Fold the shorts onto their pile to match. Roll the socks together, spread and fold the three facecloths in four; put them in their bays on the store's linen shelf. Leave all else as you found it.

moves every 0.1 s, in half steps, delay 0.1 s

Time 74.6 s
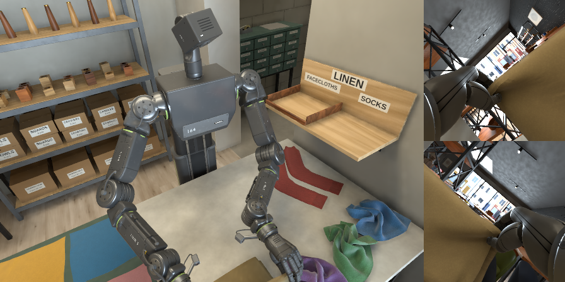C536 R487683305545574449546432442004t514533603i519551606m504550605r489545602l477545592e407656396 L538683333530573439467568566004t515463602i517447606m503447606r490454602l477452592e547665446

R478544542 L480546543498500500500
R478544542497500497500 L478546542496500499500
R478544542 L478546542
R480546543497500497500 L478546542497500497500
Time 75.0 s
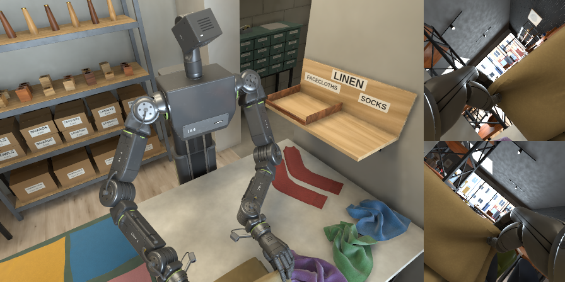C536 R484690312545573448545431443004t514533603i519551606m504550605r489545602l477545592e405662403 L535690339530572438468569565004t515463602i517447606m503447606r490454602l477452592e545670451

R480546543497500497500 L480546543497500497500
R479546540 L480544543e495516523
R482538535497500497500 L484538535
R486528528 L488528528498500500500
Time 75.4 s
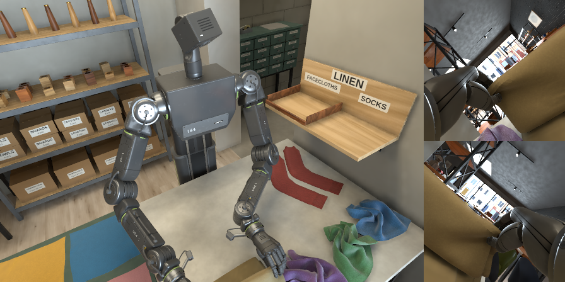C536 R480698318547571447544430444004t514533603i519551606m504550605r489545602l477545592e405667411 L531698345531571437469570564004t515463602i517447606m503447606r490454602l477452592e544673456

R492516519 L494516517
hold
L499502506
hold
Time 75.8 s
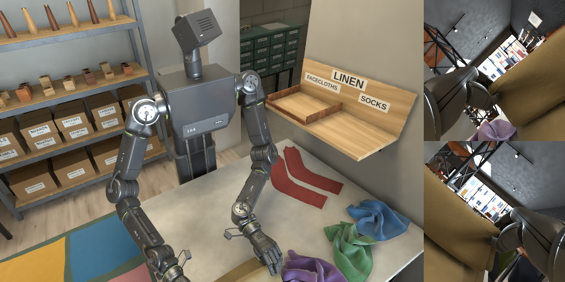C536 R479700320547570447544429445004t514533603i519551606m504550605r489545602l477545592e404668413 L530700347531571436469571563004t515463602i517447606m503447606r490454602l477452592e544673457

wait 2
L502498502
hold
R502498500 L502498500
hold
R502498500 L502500500
hold
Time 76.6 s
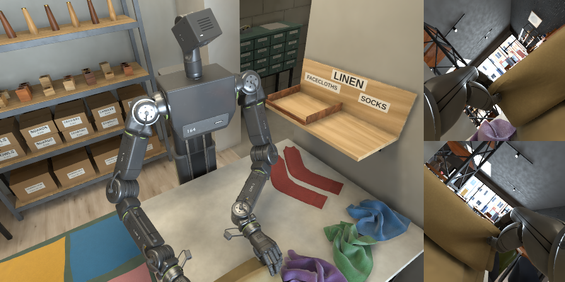C536 R479700320547571447544429445004t514533603i519551606m504550605r489545602l477545592e405668413 L530700347531571437469571563004t515463602i517447606m503447606r490454602l477452592e544673457

hold
L502498502
hold
R499500506 L499500506
R493504513 L495502513498500500500
R489508522 L489508524
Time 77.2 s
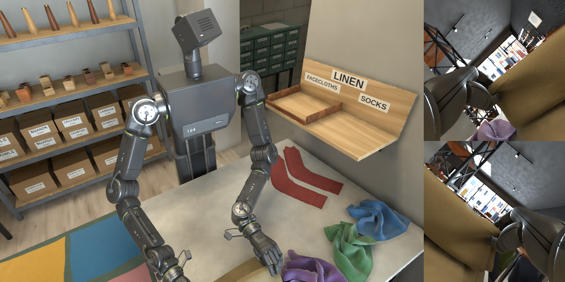C536 R479700319547571447544429445004t514533603i519551606m504550605r489545602l477545592e405668413 L530700347531571437469571563004t515463602i517447606m503447606r490454602l477452592e544673457

R485514531498500500500 L484514533
R484516537 L483518539498500500500
R481522541 L481522541
R481522541497500497500 L481524539496500499500
